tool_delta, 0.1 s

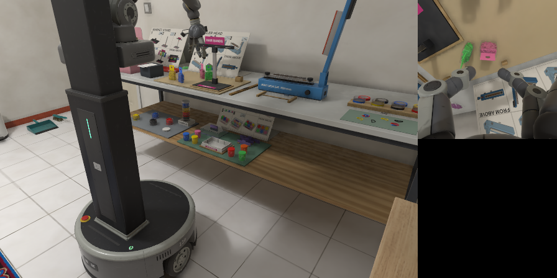R -50 273 1767, 17 98 4, -38 3 93, 40, tips 0 -34 176, 30 125 157, 0 30 178, -30 124 157. Base. Camera 1211, -1 43 90, 100 2 0

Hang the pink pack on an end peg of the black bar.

R502501516500500501501t500501500i500499501m500501500r500501499 B500500500
